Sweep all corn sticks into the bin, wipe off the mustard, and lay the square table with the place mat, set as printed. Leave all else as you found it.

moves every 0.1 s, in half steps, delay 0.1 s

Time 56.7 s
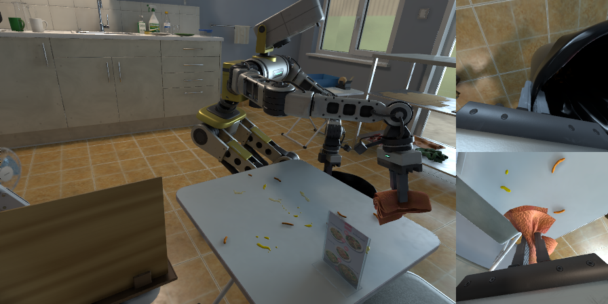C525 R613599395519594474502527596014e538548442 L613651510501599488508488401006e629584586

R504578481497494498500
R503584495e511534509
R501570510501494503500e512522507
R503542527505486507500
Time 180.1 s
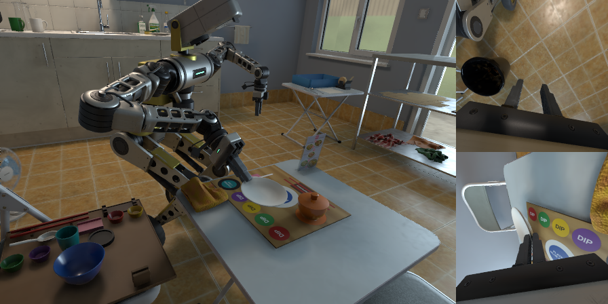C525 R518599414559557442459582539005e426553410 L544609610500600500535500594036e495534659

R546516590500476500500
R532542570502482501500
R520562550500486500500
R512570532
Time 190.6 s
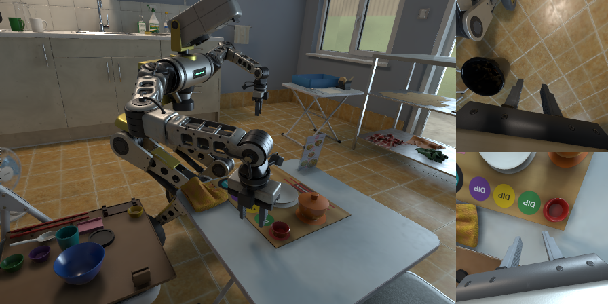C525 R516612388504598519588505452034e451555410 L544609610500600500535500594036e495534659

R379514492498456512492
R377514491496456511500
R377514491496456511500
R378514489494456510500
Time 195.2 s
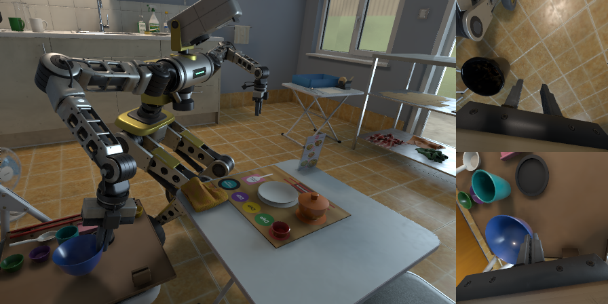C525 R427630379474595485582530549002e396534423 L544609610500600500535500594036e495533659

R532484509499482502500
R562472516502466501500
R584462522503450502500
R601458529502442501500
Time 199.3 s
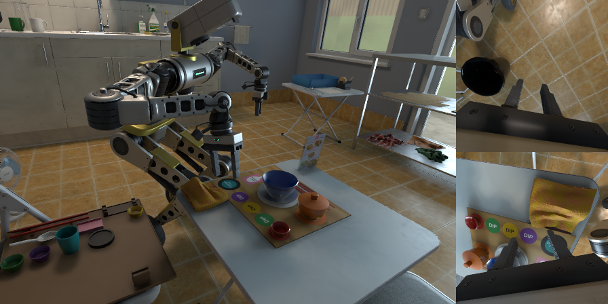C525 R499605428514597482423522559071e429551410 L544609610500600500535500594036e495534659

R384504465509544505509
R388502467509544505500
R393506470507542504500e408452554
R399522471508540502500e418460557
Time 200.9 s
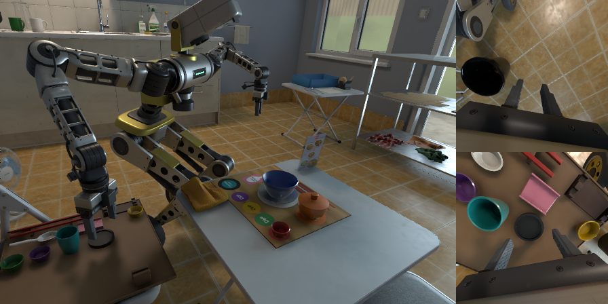C525 R416636404500600500523500597080e381528440 L544609610500600500535500594036e495534659

hold
R500500500
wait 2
R500516500
R499534497
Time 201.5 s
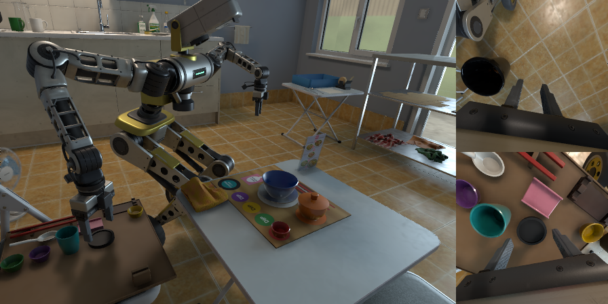C525 R415637403500600500524500597080e381529439 L544609610500600500535500594036e495534659

R501540498
R500536500
R500522500
hold
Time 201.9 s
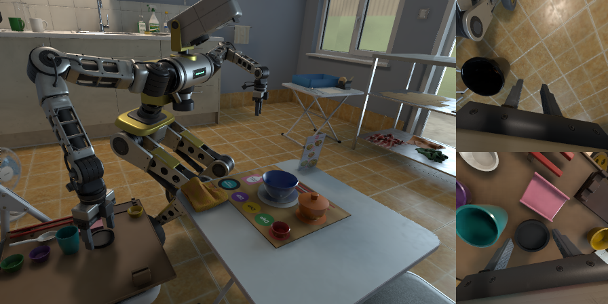C525 R415643403500600500524500597080e383532435 L544609610500600500535500594036e495534659

hold
R500500500500500500460
R500500500500500500460
R500500500500500500460
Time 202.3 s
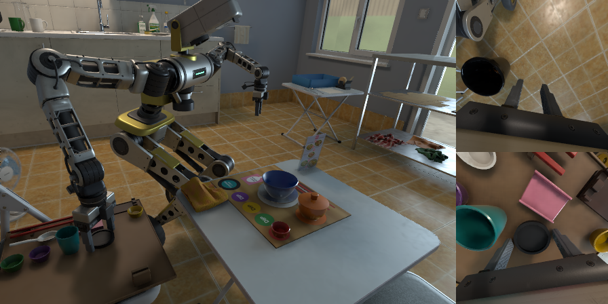C525 R415645403500600500524500597071e384533434 L544609610500600500535500594036e495534659

R500500500500500500490
R500498500500500500490
R500484500500500500490
R500470500
R500462500
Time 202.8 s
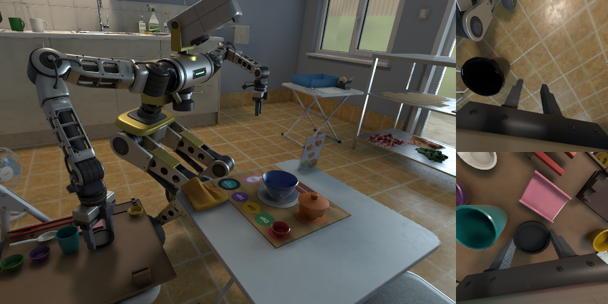C525 R415644403500600500524500597069e383532435 L544609610500600500535500594036e495534659

R499466502e486488522
R500478500
hold
R500500500
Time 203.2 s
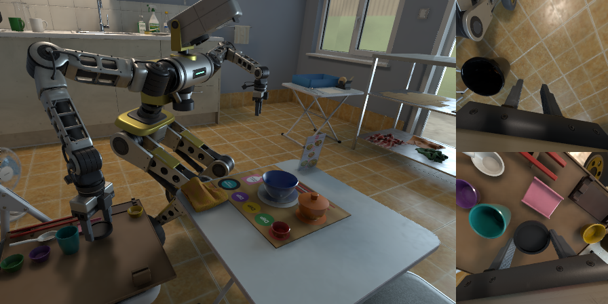C525 R414637403500600500524500597069e381529439 L544609610500600500535500594036e495534659

hold
R502500501
R510492506
R525482512500498500500
R549466523500496500500
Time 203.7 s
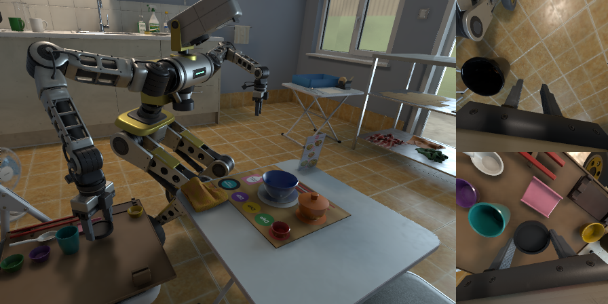C525 R415637403500600500524500597069e381529439 L544609610500600500535500594036e495534659

R568454533500494500500
R581444540500492500500e505490498
R587440541500492500500e506498494
R590438543500494500500e513502484
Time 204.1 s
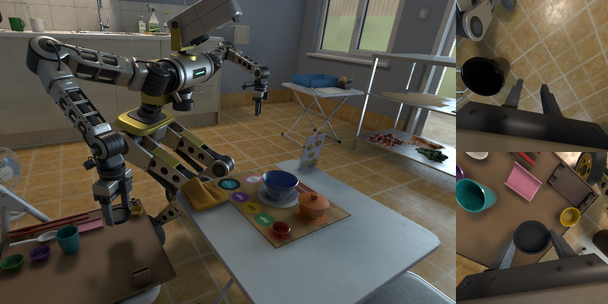C525 R429627410500600500520500598069e382526439 L544609610500600500535500594036e495533659

R590440543500494500500e518508476
R590440543501492498500e522516469
R589442542501492498500e529524461
R584456542500492500500
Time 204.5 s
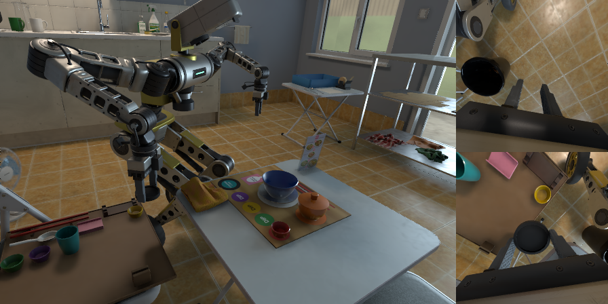C525 R446615419500600500516500599069e385527435 L544609610500600500535500594036e495534659

R581472540500494500500
R589486542503494499500
R600496547503492499500
R605502549500490500500
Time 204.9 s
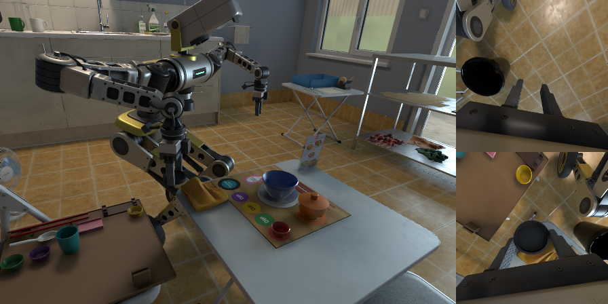C525 R467606429500600500510500600069e397535422 L544609610500600500535500594036e495534659

R604502551498490499500
R603504550500492500500
R597508547501492498500
R583524540501492498500e605540492
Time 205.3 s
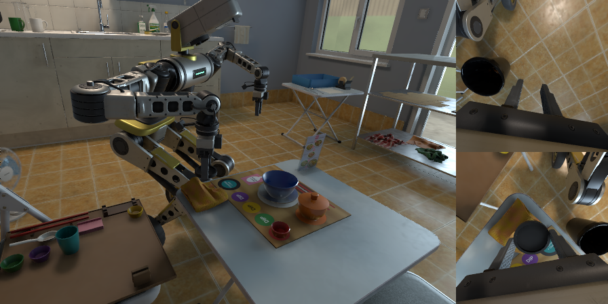C525 R489607440499600500503500600069e424549410 L544609610500600500535500594036e495534659

R565540532e581536502
R543550522500496500500e553530504
R524552514
R511542504
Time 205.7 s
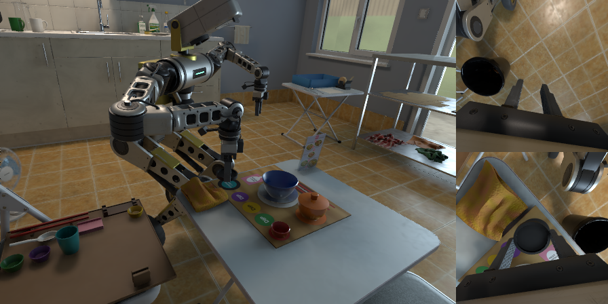C525 R504615447499600500499500600069e442558410 L544609610500600500535500594036e495534659

R502528501499500497511
R500514500
R500504500500500500500
hold
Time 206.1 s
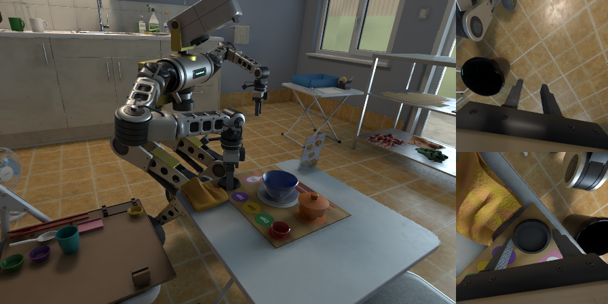C525 R505621448500600500499500600080e444560410 L544609610500600500535500594036e495534659

hold
hold
R500486500
R498468499
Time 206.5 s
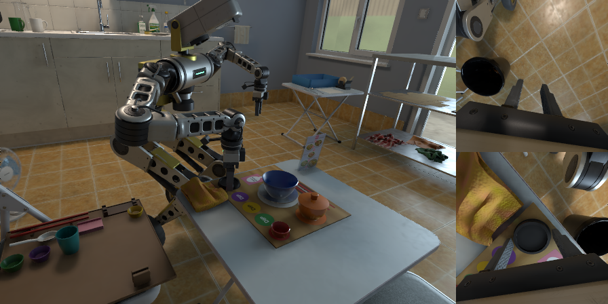C525 R505621448500600500499500600080e444560410 L544609610500600500535500594036e495534659

R496448495500502500500
R488438489500506500496
R472446473500512500500
R454462456500520500493
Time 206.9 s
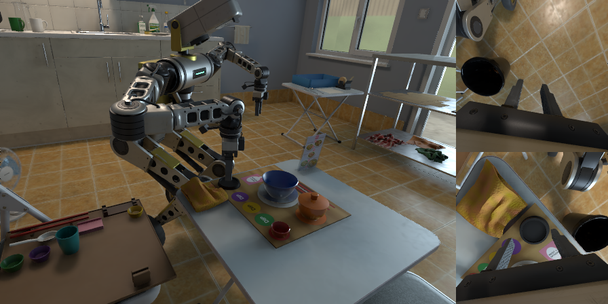C525 R503610446500600500502500600076e442557410 L544609610500600500535500594036e495534659

R435480441500530500500
R420494435500536500493
R406502439502540501500
R398502448502542501496
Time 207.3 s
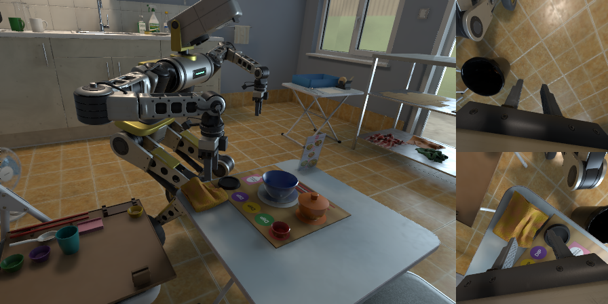C525 R488606433501600500525500597062e423548411 L544609610500600500535500594036e495534659

R392502460499544502500
R389502473499544502500e394438567
R391504485500544500500e404446577
R396510497500540500500e416456581
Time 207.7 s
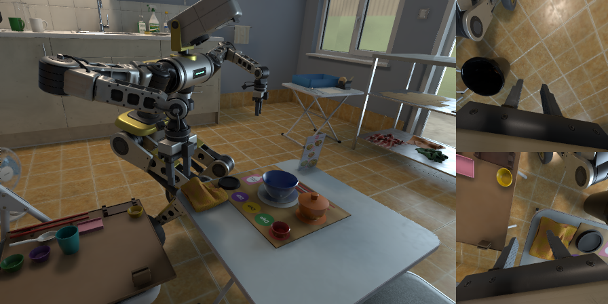C525 R465607425500600500555500584058e398535422 L544609610500600500535500594036e495534659

R409530507500534500500
R422550512499530502500
R428568517499526502500
R429580520500524500500
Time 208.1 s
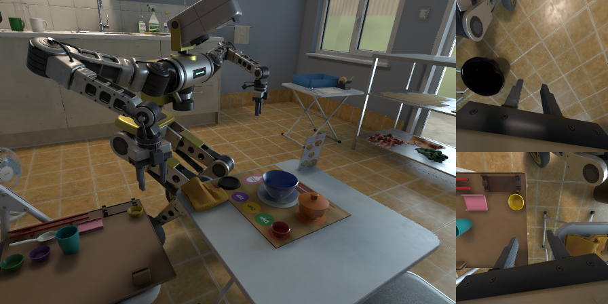C525 R446615427500600500574500567058e384526437 L544609610500600500535500594036e495534659

R432580524500524500500e490500513
R438572525500522500500e490510510
R456552521500516500500
R473532512502510501500
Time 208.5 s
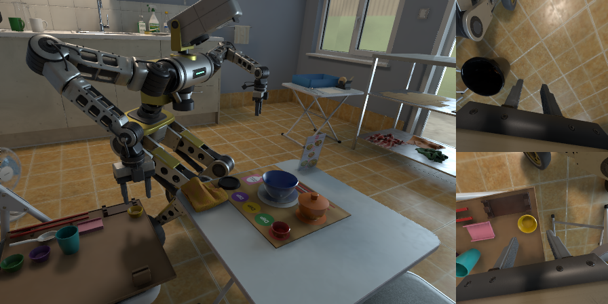C525 R432631432500600500584500554058e381525440 L544609610500600500535500594036e495533659

R487514507
hold
R500500500
hold
hold
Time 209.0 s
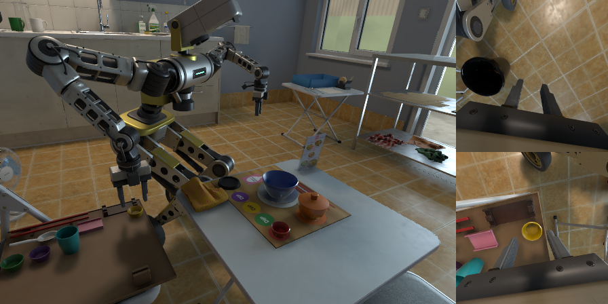C525 R430634433500600501586500551058e381526440 L544609610500600500535500594036e495534659

hold
R500510500
R499520502
R499534502
R499542502
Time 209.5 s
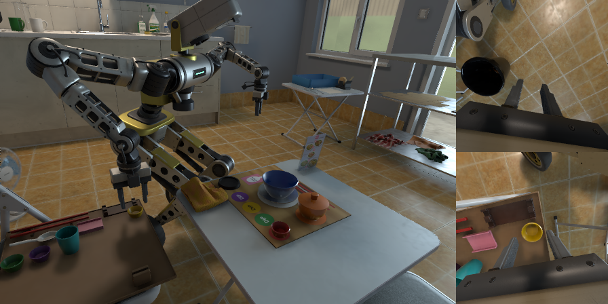C525 R430636433500600501586500551058e382527439 L544609610500600500535500594036e495534659

R500536500
R500524500
R500512500
hold
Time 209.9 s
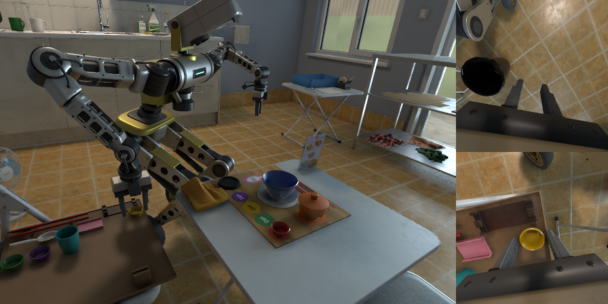C525 R430643433500600501586500551058e384532434 L544609610500600500535500594036e495534659

hold
R500500500500500500460
R500500500500500500460
R500500500500500500460
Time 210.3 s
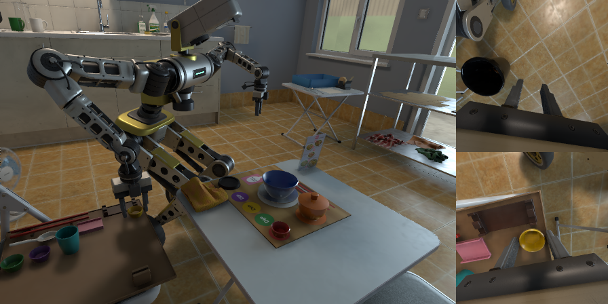C525 R430644433500600501586500551047e385532434 L544609610500600500535500594036e495534659

R500500500500500500490
R500496500500500500490
R500484500500500500490
R500470500
R500464500e484480525
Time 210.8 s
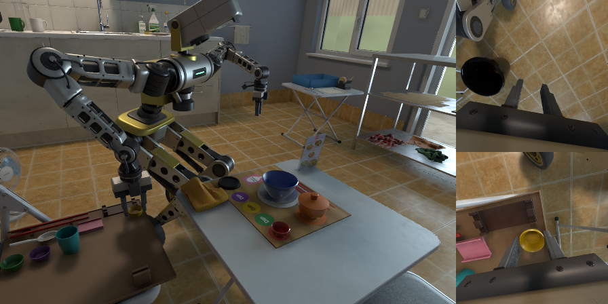C525 R430642433500600500586500551047e384531434 L544609610500600500535500594036e495534659

R500466500
R500480500
hold
hold
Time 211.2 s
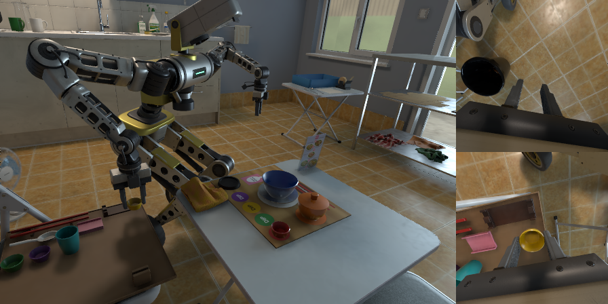C525 R430636433500600500586500551047e382527439 L544609610500600500535500594036e495533659

R513490493500502500500
R528476486500506500500
R550456475500508500500
R570440466500512500500
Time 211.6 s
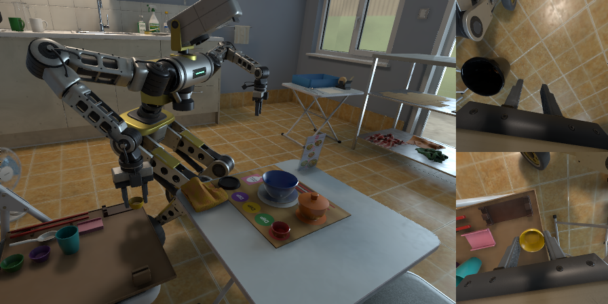C525 R433633432500600501587500550047e382527438 L544609610500600500535500594036e495533659

R583430462500514500500e517522473
R589426463500516500500e525530464
R593424465498516499500e536534456
R593426469498516499500e549536449
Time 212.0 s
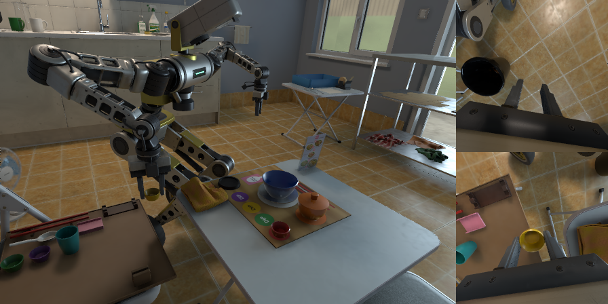C525 R450619424500600501591500541047e386531433 L544609610500600500535500594036e495533659

R591440473500514500500
R592460475500514500500
R601482479500516500500
R615494479500520500500
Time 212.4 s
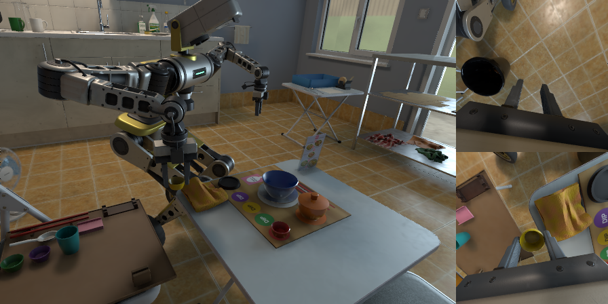C525 R467607419500600500595500532047e399538421 L544609610500600500535500594036e495534659

R622500483498520499500
R623502488498520499500
R618506495498518499500
R607512500498516499500e605526488
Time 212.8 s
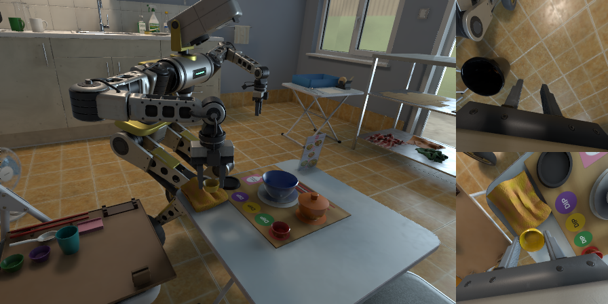C525 R495605415500600501599500516047e423548410 L544609610500600500535500594036e495534659

R598528502498514499500
R588546503498514499500
R562552505501510498500
R537546504499506497500
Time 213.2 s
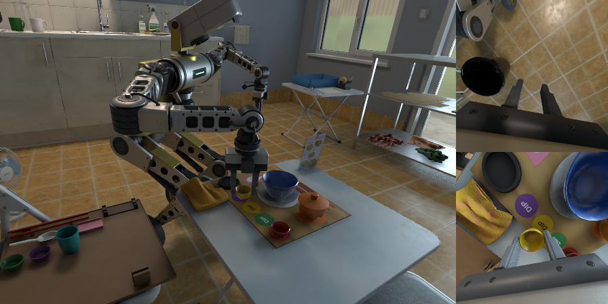C525 R517611416499600500600501504047e445554409 L544609610500600500535500594036e495534659

R515538502
R504530500500500500512
R498516499
hold
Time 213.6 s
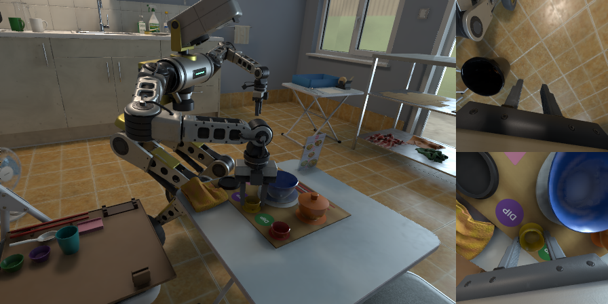C525 R522619416500600500600500501055e450558411 L544609610500600500535500594036e495534659

hold
R500500500
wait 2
R500484500
R498468499
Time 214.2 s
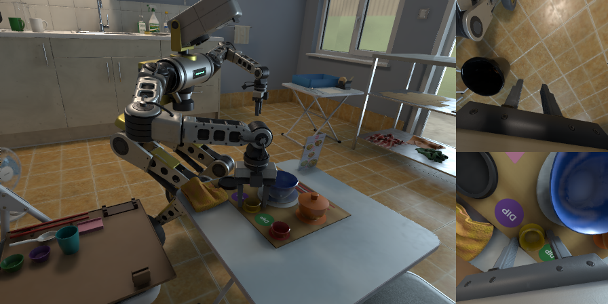C525 R522620416500600500600500501059e450558411 L544609610500600500535500594036e495534659

R486462497
R468462491500504500500
R444460485500506500500
R424462480500508500500
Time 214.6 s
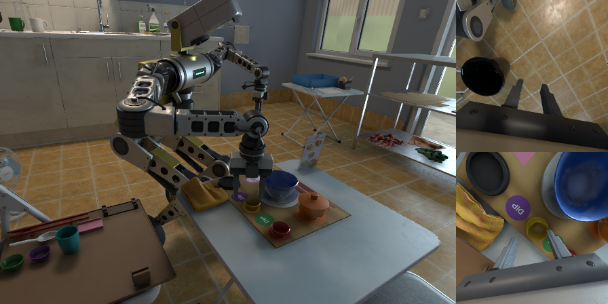C525 R517611415500600500600500500059e446555410 L544609610500600500535500594036e495534659

R406476475500510500500
R396492474499510502500
R389500473499510502500
R385502472502512501500
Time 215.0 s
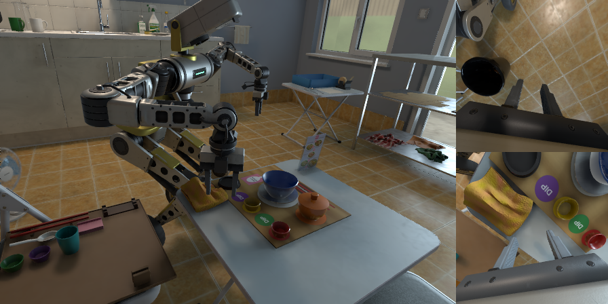C525 R499607410500600500600500494059e427549410 L544609610500600500535500594036e495534659

R384504470502512501500
R384508470500512500500
R384516470500512500500e413464550
R386522471500510500500
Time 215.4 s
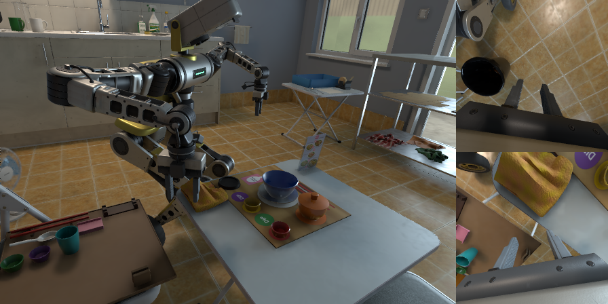C525 R471609403500600500599500484059e404540417 L544609610500600500535500594036e495534659

R388526472500510500500
R385526472501512503500
R386526471502512501500
R386526471500512500500e458486547
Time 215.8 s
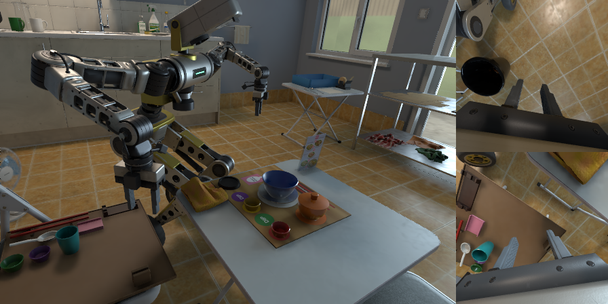C525 R446614397500600501597500475059e389533429 L544609610500600500535500594036e495533659

R386526471500512500500e461494545
R388526472499510502500e471498536
R388524472499510502500e475500532
R386524471500512500500
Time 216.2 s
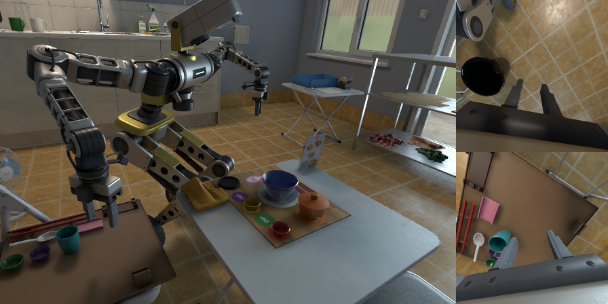C525 R424619391500600500595500468059e381531438 L544609610500600500535500594036e495534659

R386526471500512500500
R388528472500512500500
R388530472499512502500
R390532471499510502500
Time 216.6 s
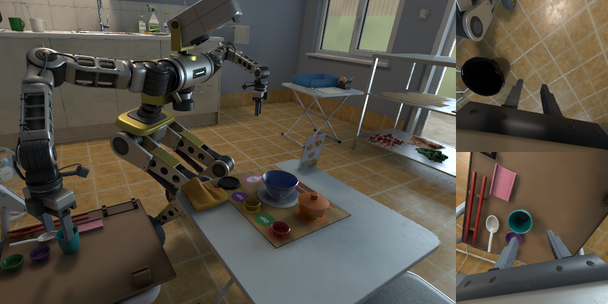C525 R400625385501600501592500460059e378533443 L544609610500600500535500594036e495534659

R396534472500510500500
R404532474500510500500
R427524482499506502500
R454514488499504502500
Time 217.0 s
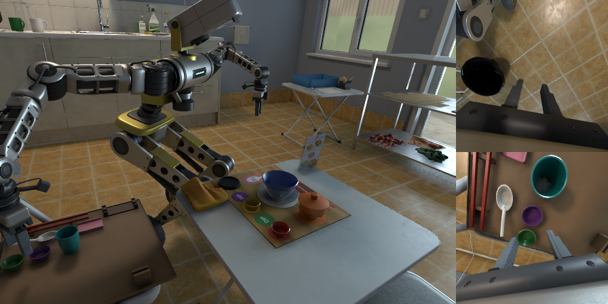C525 R375633378501600501588500452059e377542441 L544609610500600500535500594036e495534659

R479506493
hold
hold
hold
hold
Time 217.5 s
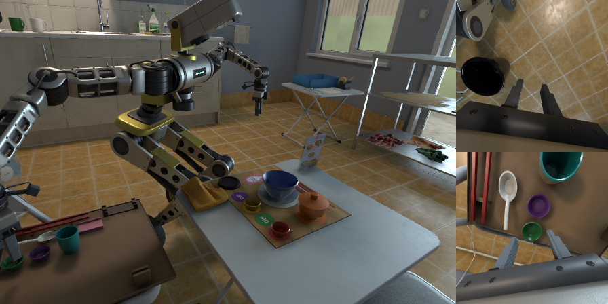C525 R371634377500600500587500452059e378545440 L544609610500600500535500594036e495534659

R501508503
R501520503
R502534501
R502542501
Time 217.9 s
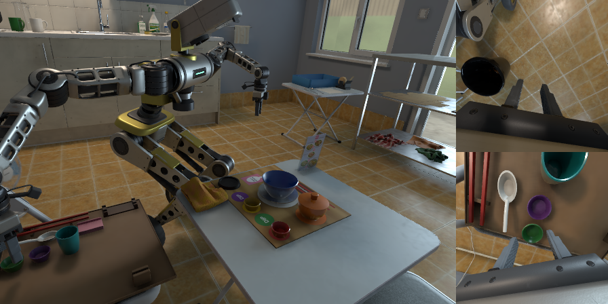C525 R371637377500600500587500451059e378546440 L544609610500600500535500594036e495534659

R500536500
R500524500
R500512500
R500504500
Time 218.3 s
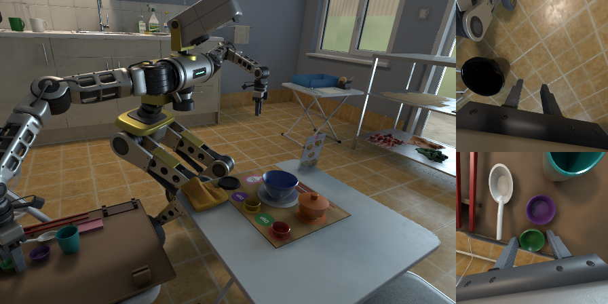C525 R371644377500600500587500451059e380551438 L544609610500600500535500594036e495534659

hold
R500500500500500500460
R500500500500500500460
R500500500500500500460
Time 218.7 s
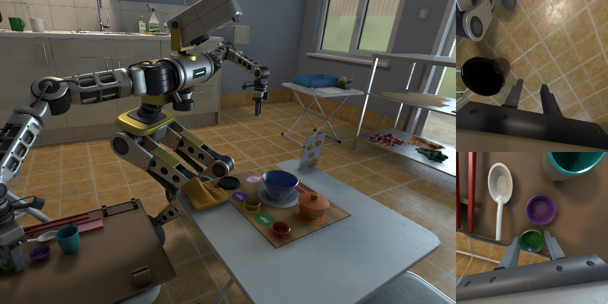C525 R371644377500600500587500451046e380551438 L544609610500600500535500594036e495534659

R500500500500500500490
R500498500500500500490
R500484500500500500490
R499470502
R500464500
R500466500
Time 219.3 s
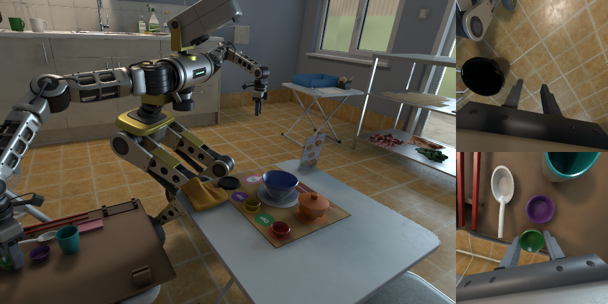C525 R371641378500600500587500452045e379549439 L544609610500600500535500594036e495534659

R500478500
hold
hold
hold
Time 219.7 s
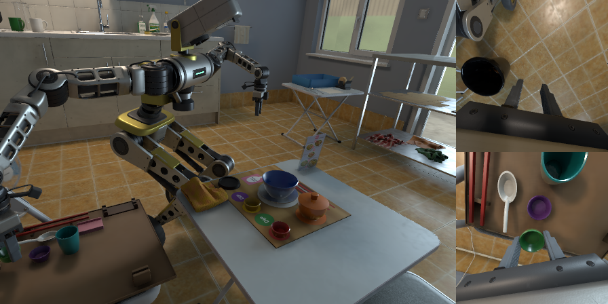C525 R371636377500600500587500451045e378546440 L544609610500600500535500594036e495534659

R513492501500492500500
R532480504500482500500
R557464509500466500500
R579454514500450500500
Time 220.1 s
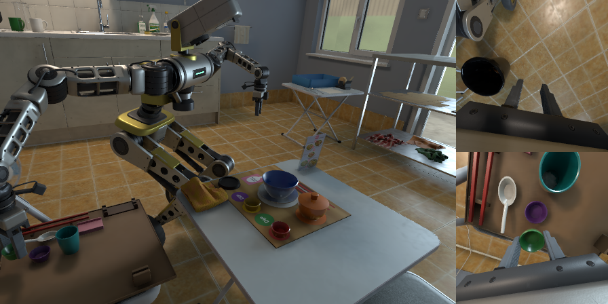C525 R376633378500600500592500460045e378544441 L544609610500600500535500594036e495534659

R588452515500444500500
R591458514500444500500
R595472514501442498500
R600484517501438498500
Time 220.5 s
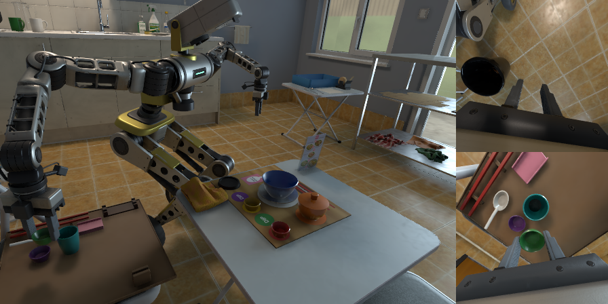C525 R395623381499600500600501501045e377535443 L544609610500600500535500594036e495534659

R603492516500436500500e512502482
R603492516500436500500
R604492514501438498500
R603492516501438498500
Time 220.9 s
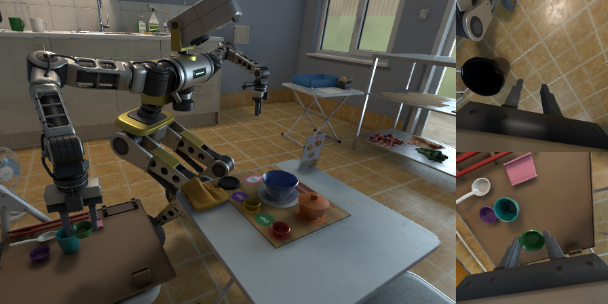C525 R417621385500600500588500547045e380535439 L544609610500600500535500594036e495534659

R603492516500438500500
R603490516500436500500
R603490516500436500500
R603492516500438500500
